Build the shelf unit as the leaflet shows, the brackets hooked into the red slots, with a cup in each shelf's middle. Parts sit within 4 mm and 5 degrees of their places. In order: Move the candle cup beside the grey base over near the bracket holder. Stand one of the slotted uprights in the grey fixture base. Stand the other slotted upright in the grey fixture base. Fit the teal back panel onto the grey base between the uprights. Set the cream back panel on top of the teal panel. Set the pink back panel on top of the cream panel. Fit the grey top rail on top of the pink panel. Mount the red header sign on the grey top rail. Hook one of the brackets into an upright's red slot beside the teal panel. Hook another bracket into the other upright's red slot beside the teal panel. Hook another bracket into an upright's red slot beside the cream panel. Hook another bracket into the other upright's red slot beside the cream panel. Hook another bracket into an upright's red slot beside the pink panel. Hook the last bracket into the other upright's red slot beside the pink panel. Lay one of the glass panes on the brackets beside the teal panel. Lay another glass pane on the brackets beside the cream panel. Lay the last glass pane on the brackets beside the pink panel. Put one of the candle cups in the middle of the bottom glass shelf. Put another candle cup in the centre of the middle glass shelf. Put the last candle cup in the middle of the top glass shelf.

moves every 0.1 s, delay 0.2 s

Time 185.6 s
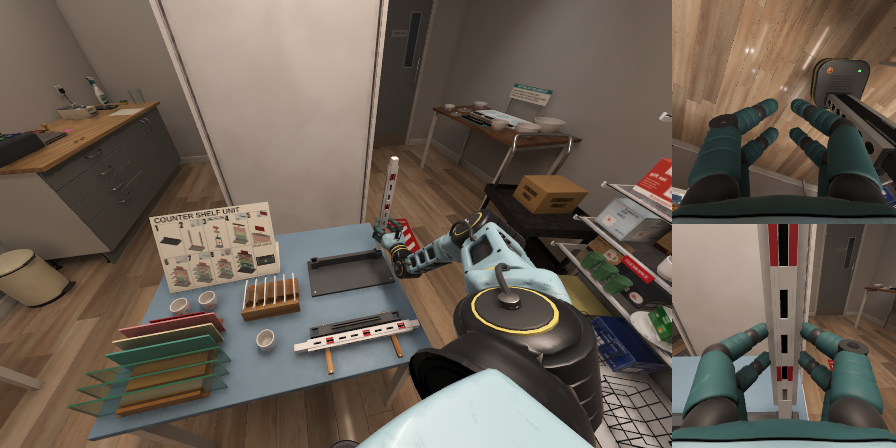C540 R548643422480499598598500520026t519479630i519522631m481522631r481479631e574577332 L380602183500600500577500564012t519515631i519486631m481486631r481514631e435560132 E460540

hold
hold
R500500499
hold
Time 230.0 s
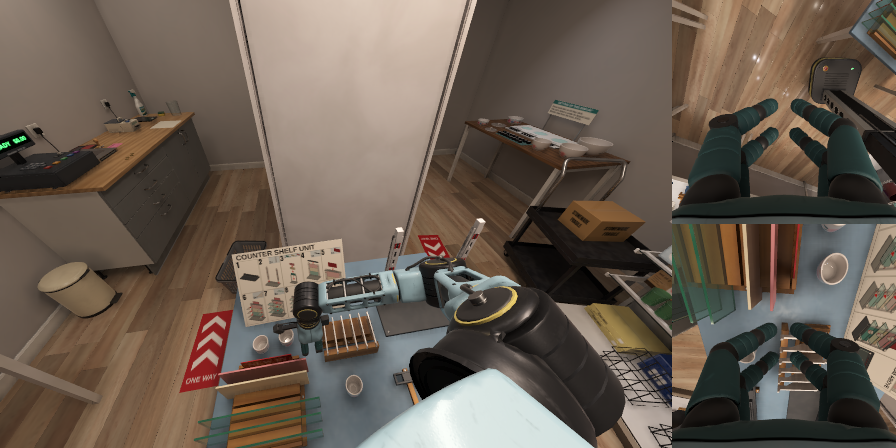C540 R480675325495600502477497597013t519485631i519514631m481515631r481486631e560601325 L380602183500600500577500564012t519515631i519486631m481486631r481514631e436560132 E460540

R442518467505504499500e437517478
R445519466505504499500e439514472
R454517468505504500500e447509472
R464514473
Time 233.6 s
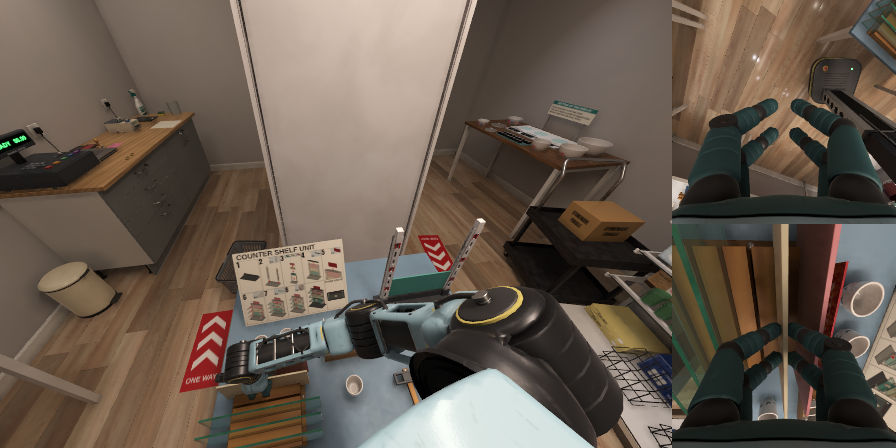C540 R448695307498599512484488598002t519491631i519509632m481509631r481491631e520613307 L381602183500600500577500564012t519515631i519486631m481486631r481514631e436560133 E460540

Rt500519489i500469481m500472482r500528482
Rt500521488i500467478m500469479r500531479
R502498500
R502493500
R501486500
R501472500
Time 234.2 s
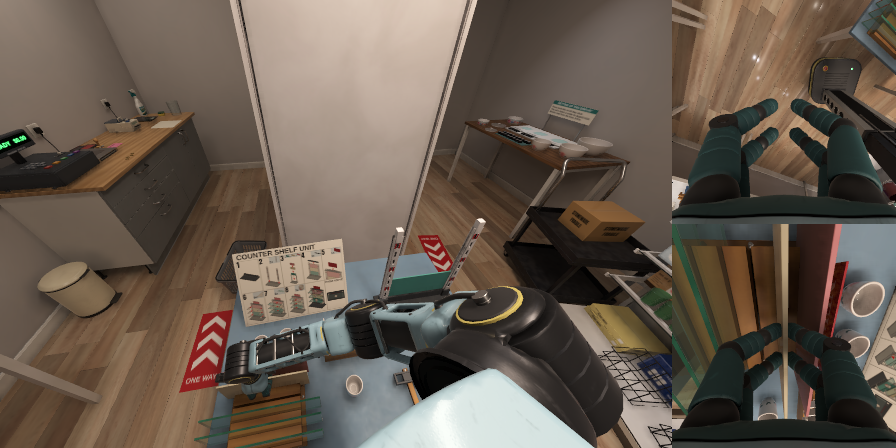C540 R448695307498599512484488598000t519492630i519507631m481507630r481493630e520613307 L381602183500600500577500564012t519515631i519486631m481486631r481514631e437560132 E460540

R501460500
R501448500e506491518
R502441500e505489520
R507437502497499499500
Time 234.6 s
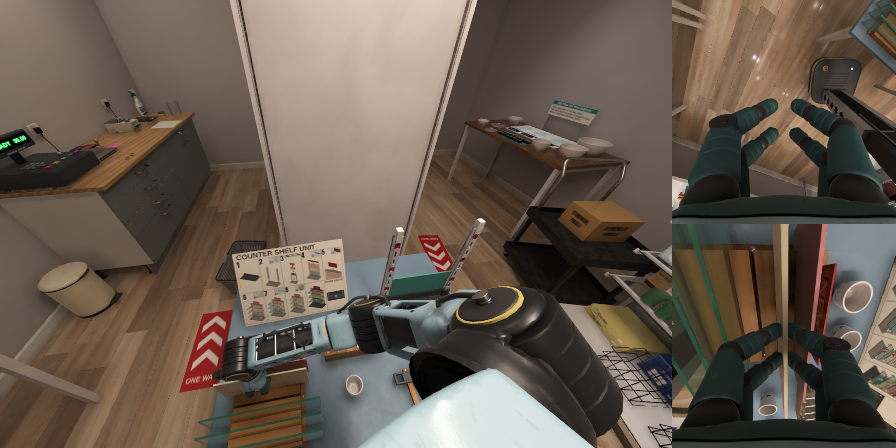C540 R448688307498599512484488598000t519492630i519507631m481507630r481493630e523612309 L381602183500600500577500564012t519515631i519486631m481486631r481514631e437560132 E460540

R514437504494498499500
R525440510491496499500
R536445516490496499500
R544451521491496499500
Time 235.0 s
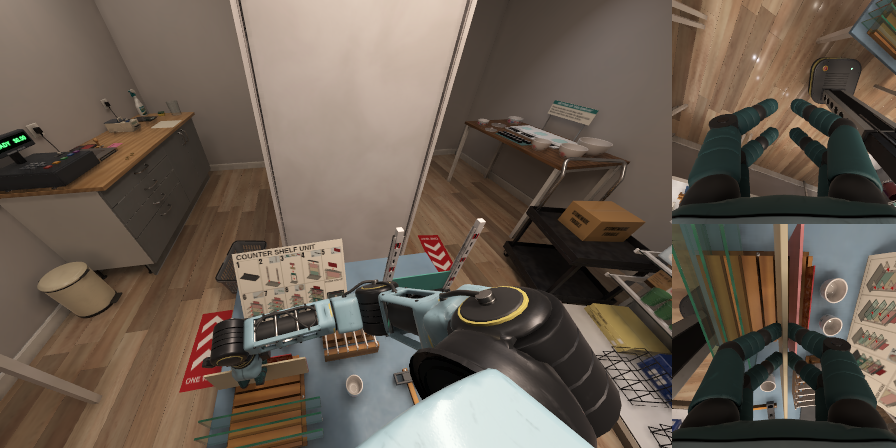C540 R449668307498600509484490598000t519492630i519507631m481507630r481493630e526608316 L381602183500600500577500564012t519515631i519486631m481486631r481514631e437560133 E460540

R549455524492497498500
R552458526493497498500e546480521
R553460527494498498500e548477519
R554462527495498499500e550474516
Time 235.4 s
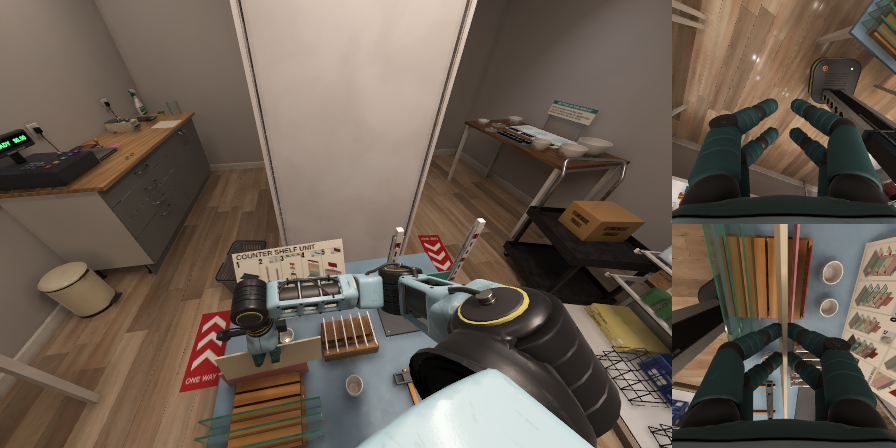C540 R462651313497600499479500598000t519492630i519507631m481507630r481493630e539604324 L381602183500600500577500564012t519515631i519486631m481486631r481514631e436560132 E460540

R554463528496499499500e551472512
R555464528496499499500e552469509
R555465529497499499500
R555466529497499499500
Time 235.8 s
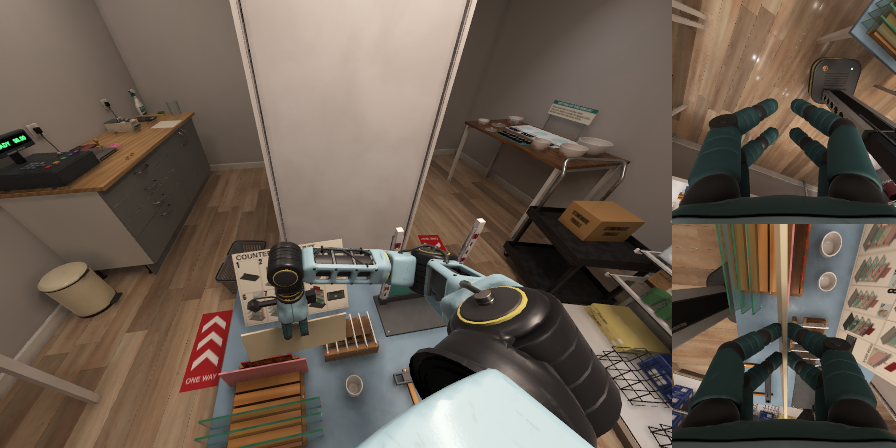C540 R479639321498600494477506597000t519492630i519507631m481507630r481493630e555596329 L380602183500600500577500564012t519515631i519486631m481486631r481514631e436560132 E460540

R555466529497499499500
R555466529
R555467530498499499500
R555467530
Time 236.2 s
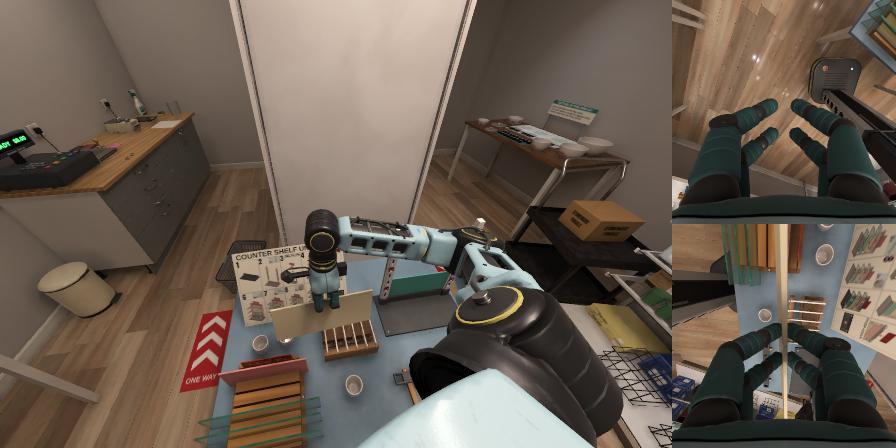C540 R496627331499600490476509597000t519492630i519507631m481507630r481493630e573584330 L380602183500600500577500564012t519515631i519486631m481486631r481514631e436560132 E460540

R555467530
R555468530499500499500
R555468531
R555469531
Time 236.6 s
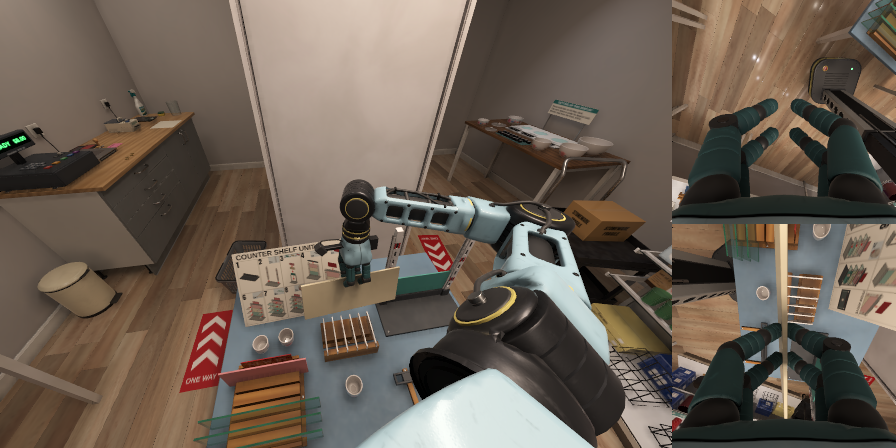C540 R514617341499599489475511596000t519492630i519507631m481507630r481493630e588565326 L380602183500600500577500564012t519515631i519486631m481486631r481514631e436560132 E460540

R555469532
R555470532501501500500
R555471532502501500500
R555472533502501500500
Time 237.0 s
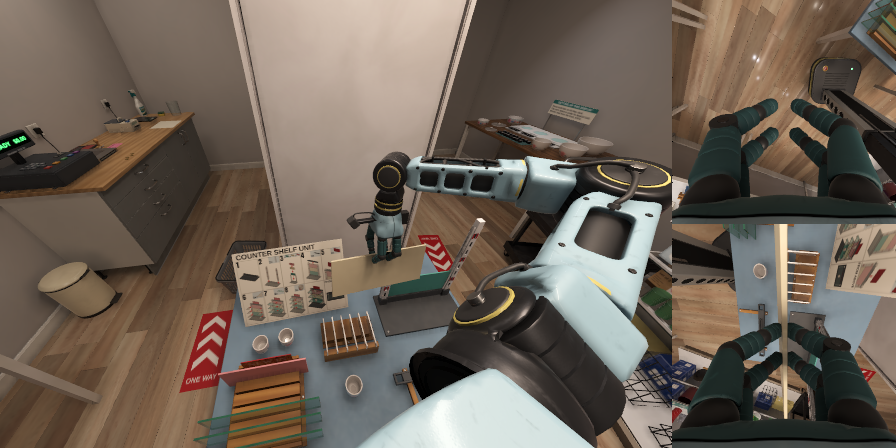C540 R532607351499599488475512596000t519492630i519507631m481507630r481493630e596542316 L380602183500600500577500564012t519515631i519486631m481486631r481514631e436560132 E460540

R555473533503501500500
R554474534503501499500
R554475535504501499500
R554476536505502499500
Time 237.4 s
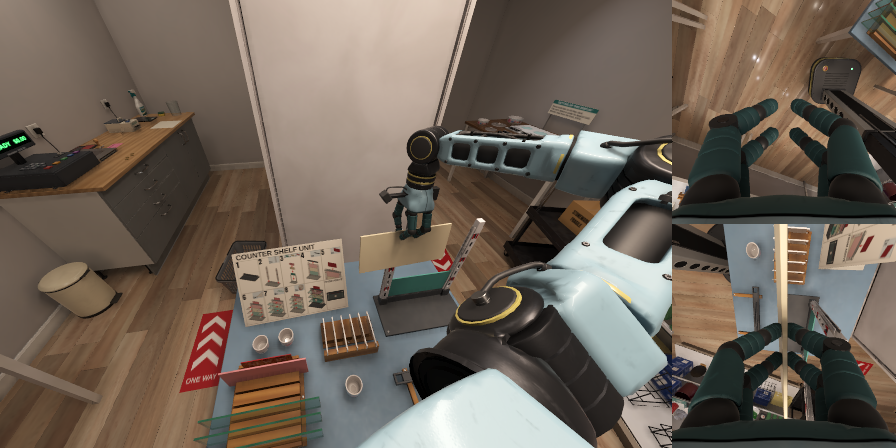C540 R550598362498599490476510597000t519492630i519507631m481507630r481493630e598534308 L380602183500600500577500564012t519515631i519486631m481486631r481514631e436560132 E460540

R554478537507503499500
R553481539509504499500
R551484540510504499500
R543489537511504500500
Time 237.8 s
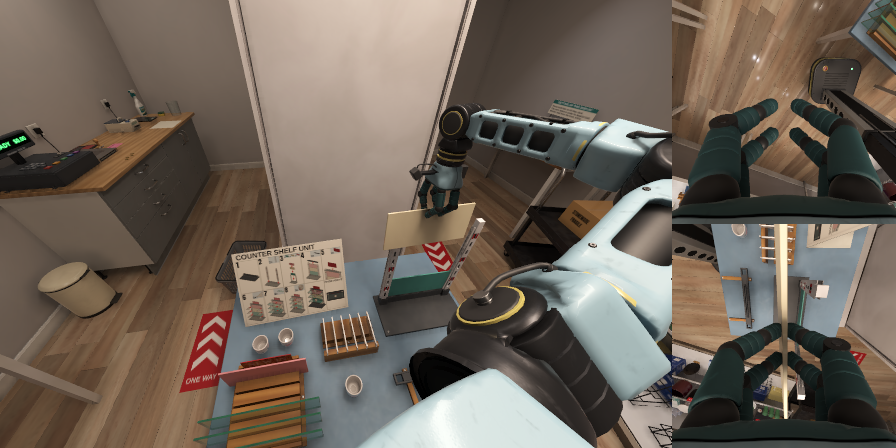C540 R568589374498600495478504597000t519492630i519507631m481507630r481493630e599533306 L380602183500600500577500564012t519515631i519486631m481486631r481514631e436560132 E460540

R534493530511504500500
R521496519
R510498510
R502500503502501499500
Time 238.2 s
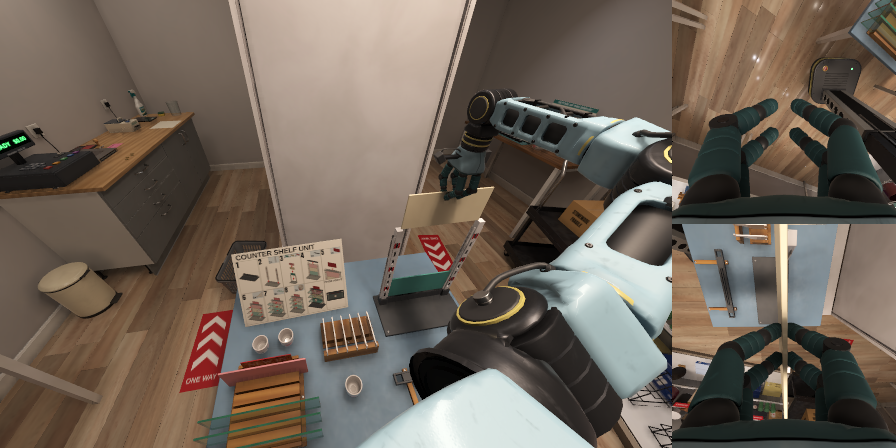C540 R583585387497600506483493598000t519492630i519507631m481507630r481493630e599535308 L380602183500600500577500564012t519515631i519486631m481486631r481514631e435560132 E460540

hold
hold
hold
hold
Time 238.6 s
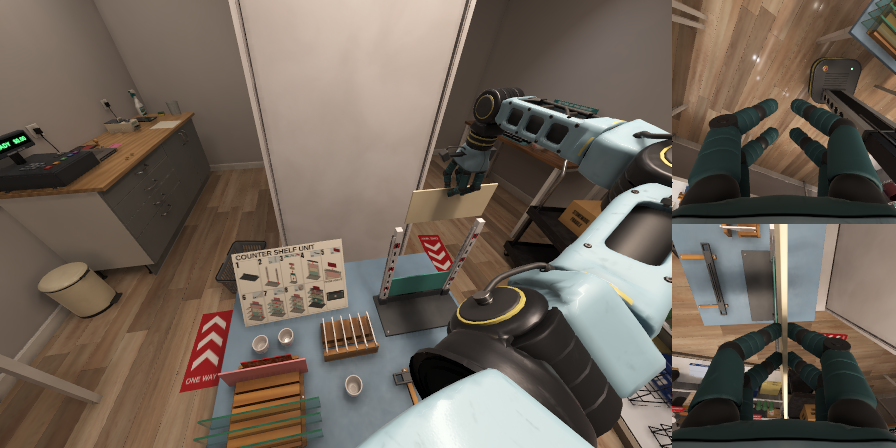C540 R586585389498599510484489598000t519492630i519507631m481507630r481493630e599535308 L380602183500600500577500564012t519515631i519486631m481486631r481514631e436560132 E460540

hold
R499499498
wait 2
R499499499
hold
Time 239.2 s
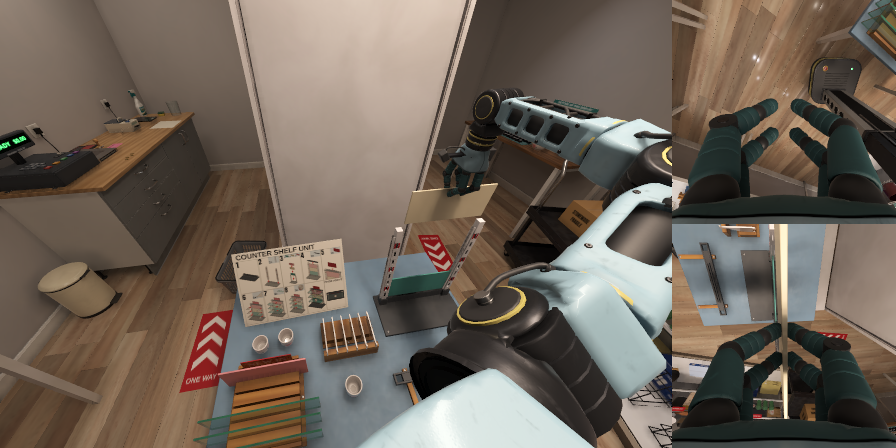C540 R586585389498599511484489598000t519492630i519507631m481507630r481493630e599535308 L380602183500600500577500564012t519515631i519486631m481486631r481514631e436560132 E460540

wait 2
R501505501499500502500
R502510502498500503500
R503513502498501503500
R502512501
R503510500499500501500
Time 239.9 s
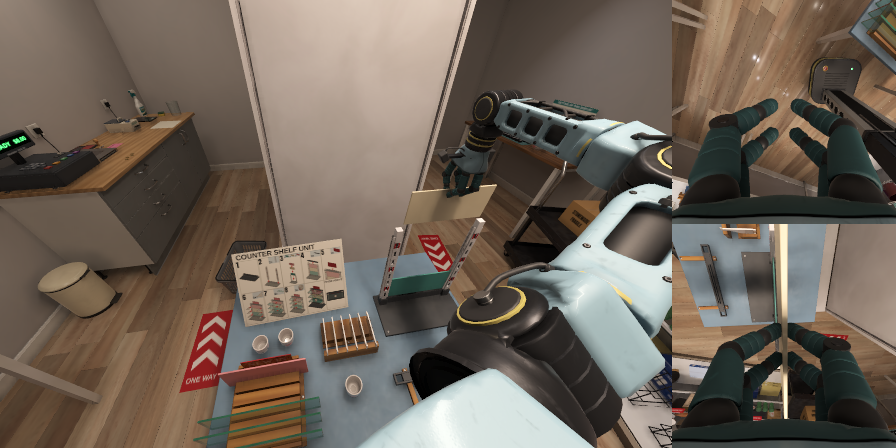C540 R586586390497599510484490598000t519492630i519507631m481507630r481493630e599536309 L380602183500600500577500564012t519515631i519486631m481486631r481514631e436560132 E460540

R503509499
R502509499500500500500
R500509499
R497511499501500498500
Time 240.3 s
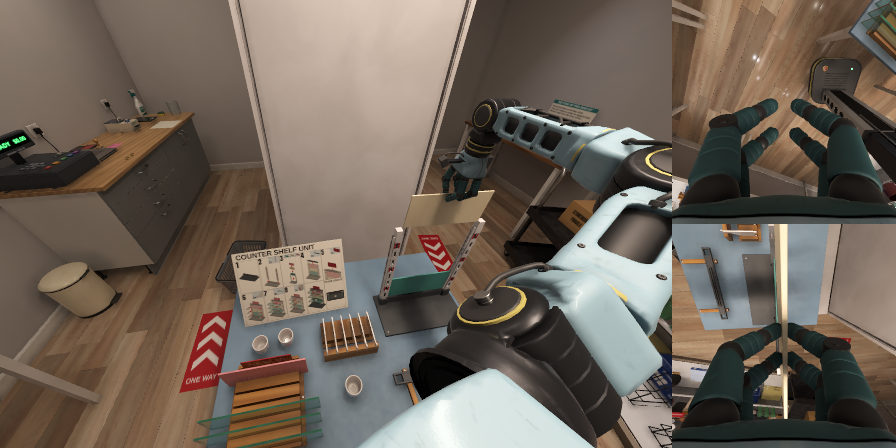C540 R587590390495600508485491598000t519492630i519507631m481507630r481493630e599538310 L380602183500600500577500564012t519515631i519486631m481486631r481514631e436560132 E460540

R496512498501500497500
R496512498501500497500
R497511498
R498510499500500499500
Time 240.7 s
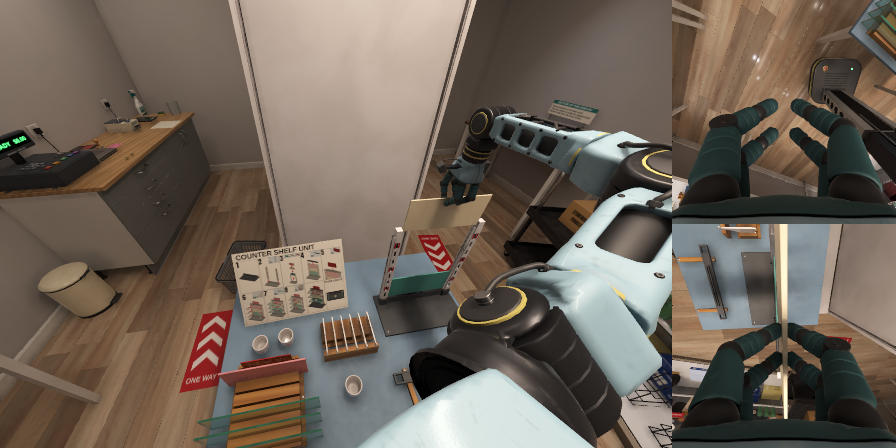C540 R586594390496600509485491598000t519492630i519507631m481507630r481493630e599538310 L380602183500600500577500564012t519515631i519486631m481486631r481514631e436560132 E460540

R499509499
R500507499
R500503499
hold
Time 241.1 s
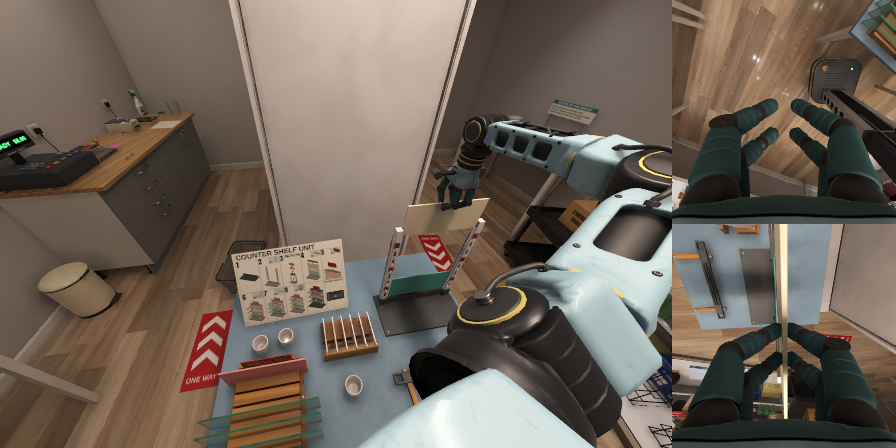C540 R586598390498600509485491598000t519492630i519507631m481507630r481493630e599538310 L380602183500600500577500564012t519515631i519486631m481486631r481514631e436560132 E460540

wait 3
Rt500519489m500470478
hold
hold
R500508499
R500518499
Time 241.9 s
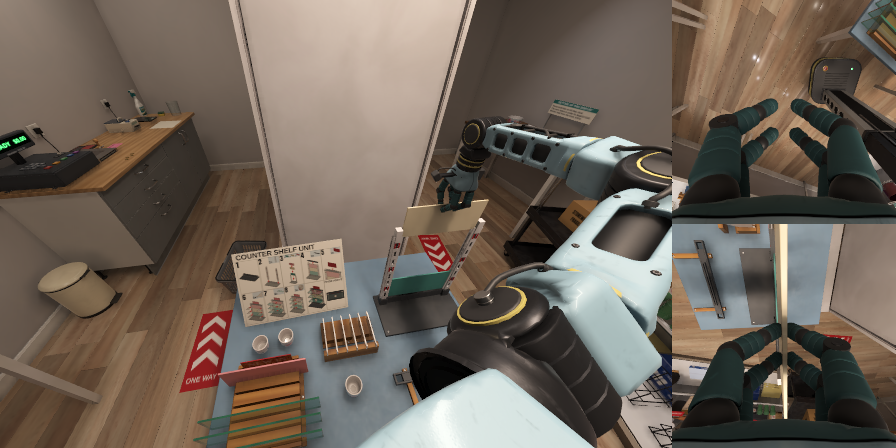C540 R586599390498600509485491598000t519492630i519507631m481507630r481492630e599538310 L380602183500600500577500564012t519515631i519486631m481486631r481514631e436560132 E460540

R500532499
R500542499
R500548499
R500551499
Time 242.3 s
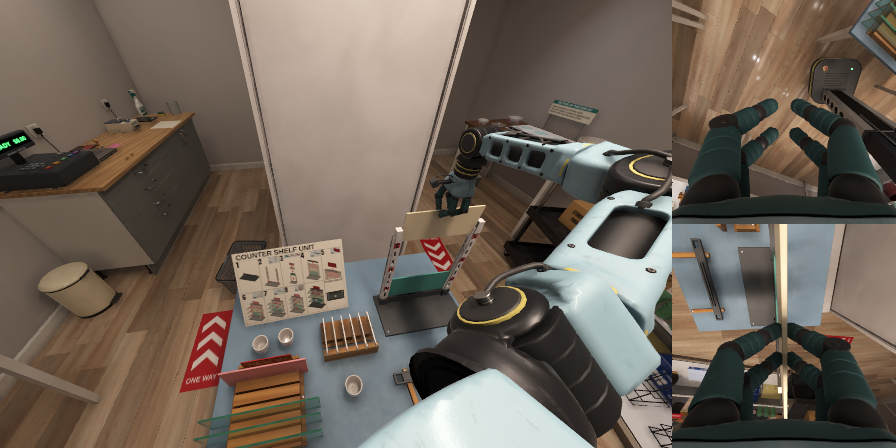C540 R586606390498600509485491598000t519492630i519507631m481507630r481492630e599539310 L380602183500600500577500564012t519515631i519486631m481486631r481514631e436560132 E460540

R500551499
R500552499
R500551499
R500551499
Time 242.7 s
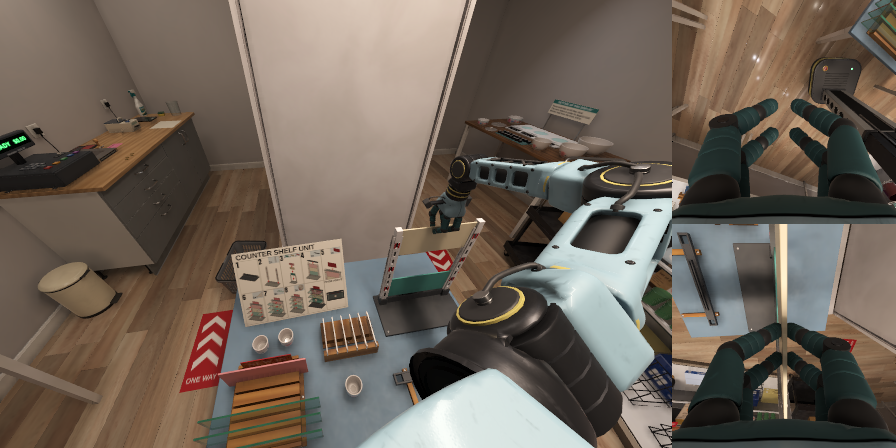C540 R586623390498600508485491598000t519492630i519507631m481507630r481492630e598544313 L380602183500600500577500564012t519515631i519486631m481486631r481514631e436560132 E460540

R501551498
R500550499
R500546499
R500540499
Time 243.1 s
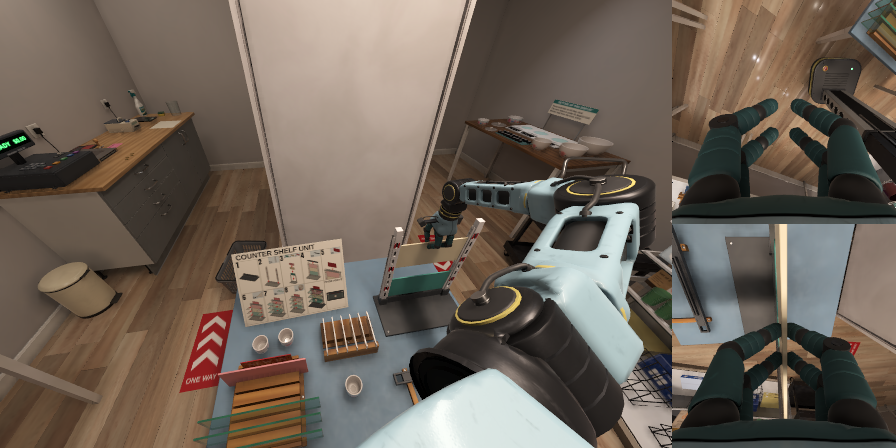C540 R586640390498600508485492598000t519492630i519507631m481507630r481492630e596550317 L380602183500600500577500564012t519515631i519486631m481486631r481514631e436560132 E460540

R500530499
R500520498
R500511498
hold
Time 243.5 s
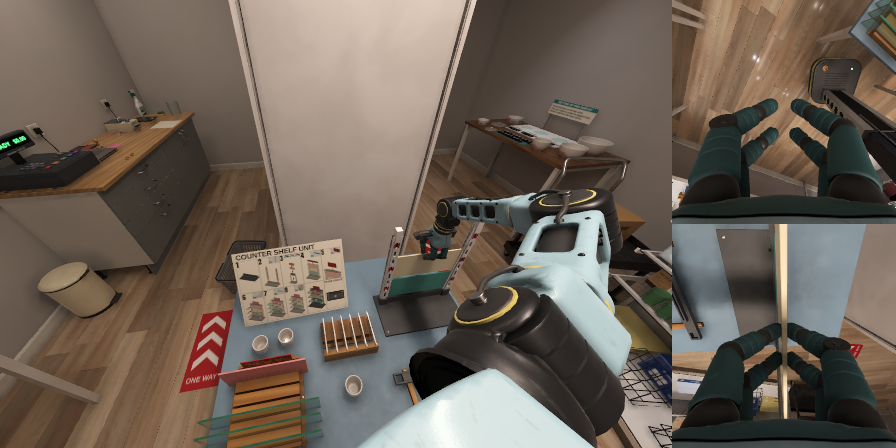C540 R586653390498600508485491598000t519492630i519507631m481507630r481492630e594558320 L380602183500600500577500564012t519515631i519486631m481486631r481514631e436560132 E460540

hold
hold
R500500500
hold
